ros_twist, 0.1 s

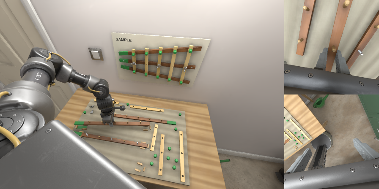R 454 -358 539, 0 0 -100, 0 -100 0, 110. L 371 434 71, 0 0 -100, -85 -53 0, 21. Base. Head 33 47. Camera 118 43 782, 58 37 -73, 54 -84 0

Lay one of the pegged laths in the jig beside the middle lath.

right_twist: {linear: {x: 0.000, y: 0.000, z: 0.000}, angular: {x: 0.00, y: 0.00, z: 0.00}}
right_gripper: {position: 0.110}
left_twist: {linear: {x: -0.007, y: -0.004, z: -0.066}, angular: {x: 0.00, y: 0.00, z: 0.00}}
left_gripper: {position: 0.000}
cmd_vel: {linear: {x: 0.000, y: 0.000}, angular: {z: 0.00}}
head: {pan: 0.00, tilt: 0.00}
